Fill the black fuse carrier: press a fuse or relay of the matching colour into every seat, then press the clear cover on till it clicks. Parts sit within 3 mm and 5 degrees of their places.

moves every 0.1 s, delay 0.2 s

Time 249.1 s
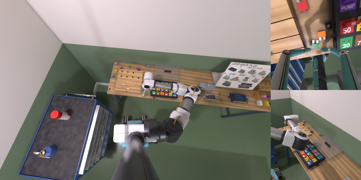C569 R525769342494598483563491423043t500472700i524514700m476514700e610688313

hold
hold
R499501499
hold
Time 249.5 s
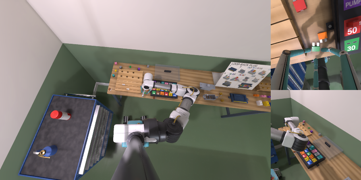C569 R525772343494598484562491422043t500472699i524514699m476514700e610690313

hold
Rt500504500i496497500m505497499
hold
Rt500505500i496497500m505497500
R500500498t500501500i499499500m501499500
Rt500504499i495496499m505497499
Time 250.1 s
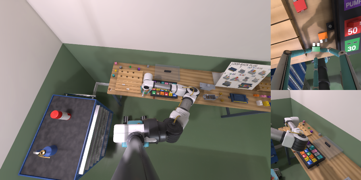C569 R525773343494598484562491422035t500476699i521513699m480511699e610690313

Rt500504499
hold
Rt500504499i496497499m502499499
hold
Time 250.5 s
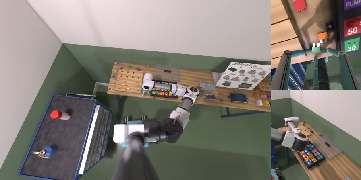C569 R525773343494598484562491422029t500477699i519512699m485508698e610690313

Ri497496499
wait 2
R500491500500502500500
R501483501501506501500
R506478505501520505500
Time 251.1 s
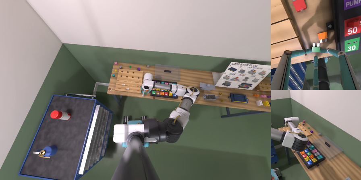C569 R525773342494598484562491422027t500478699i518512699m486508698e610690312

R511479507501534509500
R517483510500546513500
R519485512498551515500
R519487513495552517500i497494499
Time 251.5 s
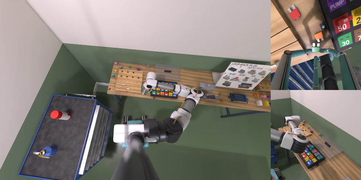C569 R527766345482598488536496407027t500478699i518512699m486508698e618687305

R519488514492552518500
R518488514489550520500
R518490513487547520500
R514496510488538517500
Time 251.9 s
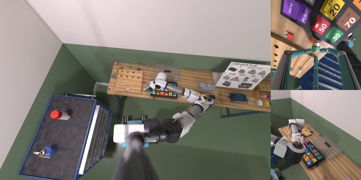C569 R532762350459591499479490403027t500478699i519511699m486508698e629684291

R511502507491527512500
R510506503495515507500
R511506500
R510503498499502500500
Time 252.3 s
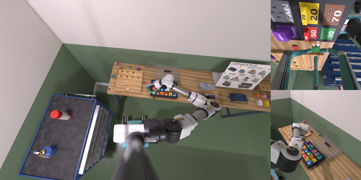C569 R535761354445583506449473418027t500478699i519511699m486508698e634682282

R507499498499500496500e502493500
R504494498499499492500
R503492498499499488500
R504490498498500485500
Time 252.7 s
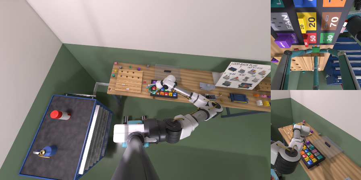C569 R538762354447585506447473419027t500478699i518512699m486508698e635681282

R505490498498500483500
R506491498498500481500
R507494498498500481500
R505496499498500486500
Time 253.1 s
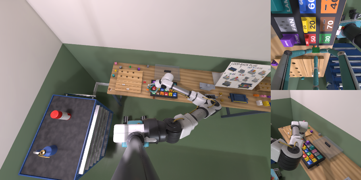C569 R541760353463593504444481420027t500478699i518511699m486508698e633681286

R502496499
R499491499
R499484499500504499500
R511480499501516497500
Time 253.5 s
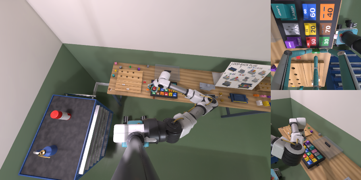C569 R544759353474597502442486420027t500478699i518511699m486508698e630681290

R526481499502531496500
R541484498503544496500
R549485498504552497500
R552485498506555499500
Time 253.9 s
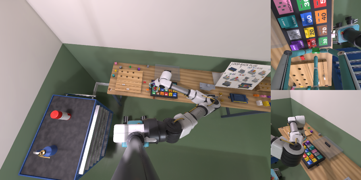C569 R550753353479597510422490438027t500478699i518511699m486508698e634678285

R552486498507556500500
R553486498509556503500
R552486498511555505500
R551488498513553507500
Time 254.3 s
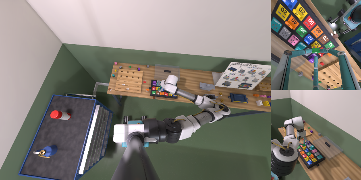C569 R568749355491596527400492495027t500478699i518511699m486508698e640671272

R546492498513548508500
R535502499511537507500
R523512499508524505500
R511519499504512503500
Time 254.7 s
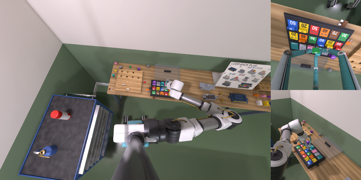C569 R583746355502591540411483542027t500478699i518511699m486508698e643664262

R504520499502505501500
R500514499
hold
hold
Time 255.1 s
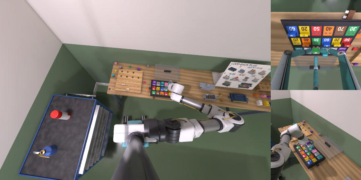C569 R588752356505589544419478555027t500478699i518511699m486508698e644663259

hold
hold
R498503498501499502500
R497507497501498503500
R498510497
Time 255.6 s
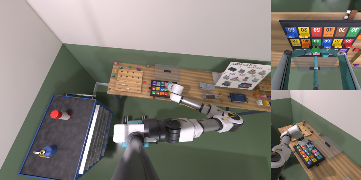C569 R588753356505589545419477554027t500478699i518511699m486508698e644664259

R498508498501498501500
R498506500
R498504501
R499502501
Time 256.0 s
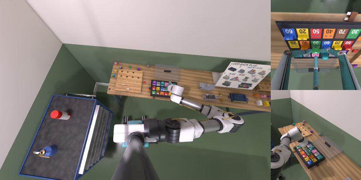C569 R588756355502589546419475552027t500478699i518511699m486508698e644663258

R499501501
R499501501
R499502500
R499502499
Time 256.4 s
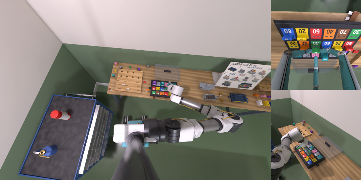C569 R587757356502589546419475552027t500478699i518511699m486508698e644664258

R499503498
hold
hold
hold
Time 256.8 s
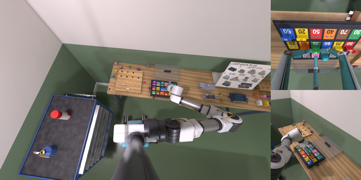C569 R588758356502589546418475552027t500478699i518511699m486508698e644664259

Rt500505500i494494498m502499500
Rt500508498i490491496m507496498
Rt500510498i488489495m509495497
R499501499t500511497i487488494m508495497
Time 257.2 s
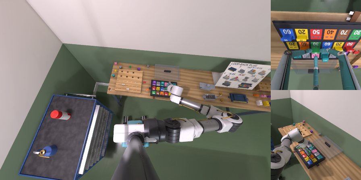C569 R588758356502589546418475552026t500478699i518512699m487507697e644665259

R499502499t500507498i493490496m499500500
R498503499t500508498i491489496m499501501
R498504499t500510498i490487496m501500500
R498505500t500511497i489486495m504498498
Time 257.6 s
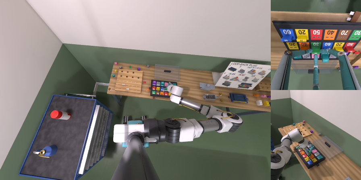C569 R588759356502589546418475552020t500479699i517512698m494503695e644665259

R499505500t500512497i488486495m504498498
Rt500511497
Ri488485495
hold
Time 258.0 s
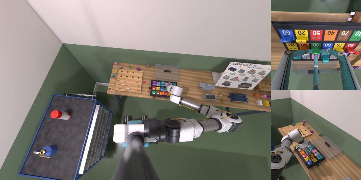C569 R588760356502589546418475552018t500479699i516512698m495503695e644665259

hold
R498501500t500506499i494492498m501499500
Rt500501500i500500501m500500501
R498500500t500499500i501500500m499501500
R498499500t500498500i502500500m499501500
Rm498501500
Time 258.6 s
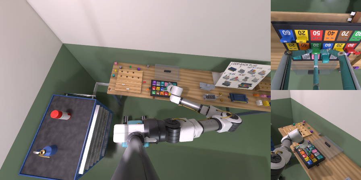C569 R588760356502589546418475552020t500479699i517513699m495503695e644665260

R499496499i501500500
Rm499500500
hold
R499495499499500500500
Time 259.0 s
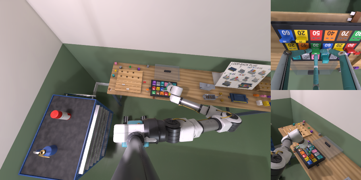C569 R587760356502589546418475552024t500476699i518513699m493504695e643665259

R499492500498500500500
R499489501493501500500
R499487502489501501500
R499487503484501501500
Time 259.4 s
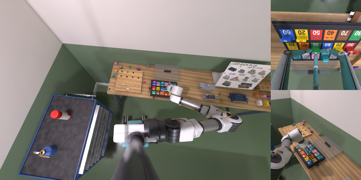C569 R587759356502589545418475552024t500476699i518513699m493504695e643665259

R499489503481501501500
R499492502480501500500i500499500m493504502e493510529
R498496502481501500500i501499500m490506503
R498497501486501500500m490506503
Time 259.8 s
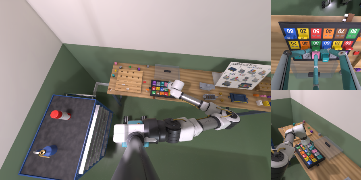C569 R588756356501595531419482557024t500477699i519513699m493504695e643667264

Ri502499501m493504502
Rt500500501
hold
Rt500499500
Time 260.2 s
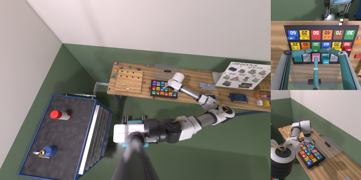C569 R588755355501599514420492560032t500477699i520512699m482510699e640669272

hold
Rt500506500i495497500m504498501
R499500499t500511500i490495500m508495500
R499501499t500509497i487493496m512493496
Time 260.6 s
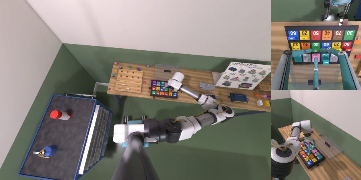C569 R588755355501599514420493560032t500477699i520511700m481511699e640669272

Rt500501500i499500500m501499500
Rt500499500i500500501m499501500
R498500499t500514496i484490494m516491494
R498502499t500500501i499499501m500500501
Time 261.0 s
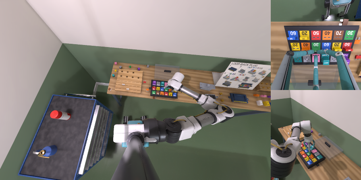C569 R588755355501599514420493560018t500484699i513508699m487507699e640670272

R499506499t500503500i494497498m504498499
R499509499t500495502i506504502m494504503
R499512498
R498513498t500497502i506503502
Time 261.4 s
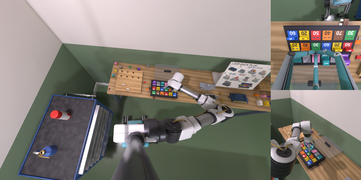C569 R588756355502599514420493560004t500489698i505503697m493504697e640670272

Rt500497503i506504503
Rt500499501i499500501m504497499
Rt500504499i493495498m511494496
Rt500506498i490494496m513493495
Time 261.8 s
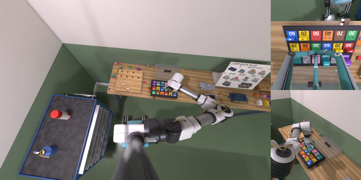C568 R588758356502599514420493560008t500490698i508505698m489506699e641671274

R498508499500499500500t500503499i496497498m505497498
Rt500499501i499500500m501500500
Rt500498502i502501501m500501500
R499505498t500497502m499502500
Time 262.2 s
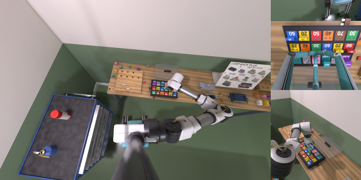C569 R588758356502599514420493560000t500493696i504502696m495502697e640671273

R499498499t500493503i507504502m496504501
R499489499t500485503i514508503m488507502
R499480499t500480503i518510503m484509502
R499474499t500485501i514508501m487507501
R499478498
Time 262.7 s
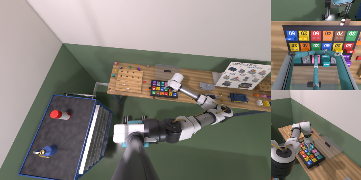C569 R588757356502599514420493559013t500487698i510506698m489507699e640671273

hold
hold
hold
hold
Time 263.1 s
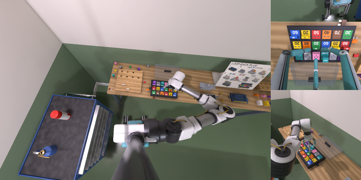C569 R588751355502599514420493559043t500472699i524514699m476514700e641668272

B496500500
B485500500
B473500500
R499497496 B469500500
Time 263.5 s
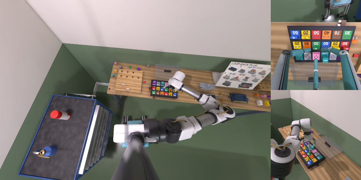C569 R588751354502599514420493559044t500472699i524514699m476514700e641668270

B478500500
hold
hold
hold
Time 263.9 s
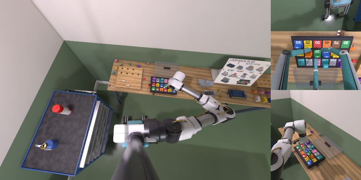C568 R588750356502599515420493559044t500472699i524514699m476514700e641668274

hold
hold
hold
hold
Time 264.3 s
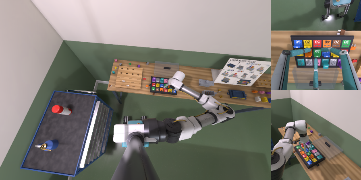C569 R588751355502599514420493559044t500472699i524514699m476514700e641668272

R488499500500498500500
R474499501500495500500
R452501504500490500500
R434502506499487500500
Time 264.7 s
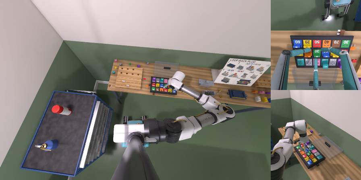C569 R585751356501599514419493558044t500472699i524514699m476514700e640670274

R420503507499484500500
R413502507499483500500
R410503507500482500500e459531556
R410503507500481500500
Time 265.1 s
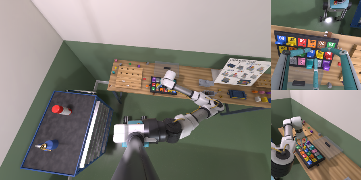C569 R562752358499599513410493544044t500472699i524514699m476514700e631680288

R410503508500481500500
R410503507500481501500
R410503507500482501500
R411503507500482501500
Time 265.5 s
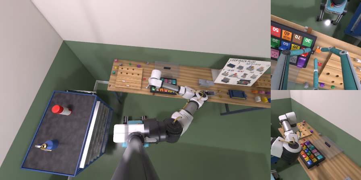C569 R537753360497599512404494527044t500472699i524514699m476514700e620687303

R411503507500482501500
R410502508501482501500e433507539
R410503507501482501500
R410502507502481501500
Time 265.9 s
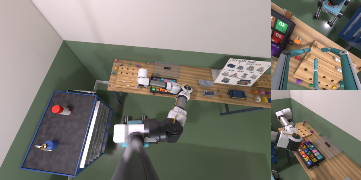C569 R508755363494599511400493506044t500472699i524514699m476514700e599694319

R410503507501481501500
R411503507501481501500
R411503507501482501500
R411503507502482501500
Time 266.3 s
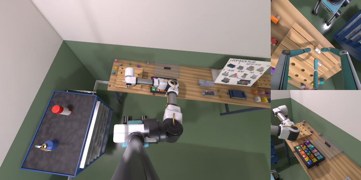C569 R479756366491599510401492485044t500472699i524514699m476514700e575695330

R410503507502482502500
R411503507502482502500
R413503507502482502500
R419503507503483502500
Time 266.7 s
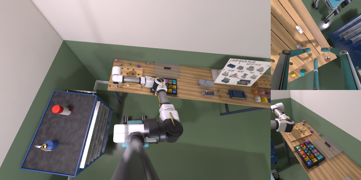C569 R450757368488599508407492465044t500472699i524514699m476514700e549693335

R437508505503487502500
R459513503502492501500
R480512501
hold
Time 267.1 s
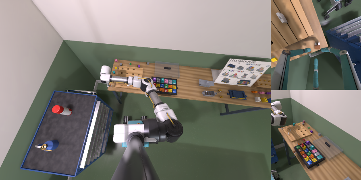C569 R425760371486599508415492448044t500472699i524514699m476514700e522688331

hold
hold
hold
hold
